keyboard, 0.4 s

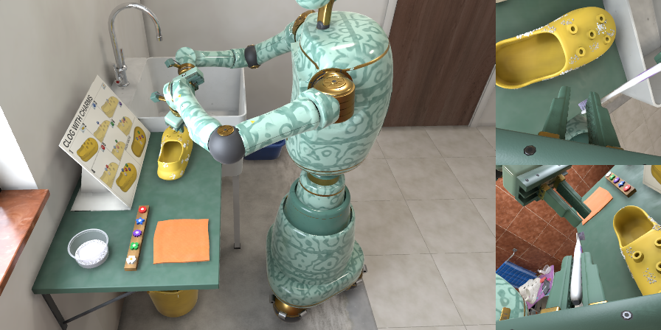R -205 739 1235, 13 32 -94, -86 50 5, 9. L -212 758 1107, -8 87 49, 56 -37 75, 20. Base. Camera 939, 0 64 77, 100 0 0

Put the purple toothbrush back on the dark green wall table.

R> d31 r23 s27 k12 q18 j28 x8 L> d52 r60 s10 i7 e14 l3 z13
